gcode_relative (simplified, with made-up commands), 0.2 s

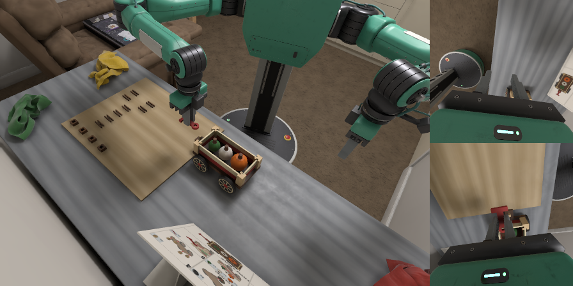R 616 -185 149, 1 0 -100, -94 34 -1, 13. L 619 265 230, 1 -2 -100, 93 -37 1, 46. Camera 1125 46 724, -61 -17 -78, -34 94 6

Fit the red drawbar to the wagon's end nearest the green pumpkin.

T1 G91 G1 X-14.0 Y8.0 Z-29.3 A-0.1 B0.0 C-0.8 S0.2
T2 G91 G1 X-0.4 Y0.1 Z0.2
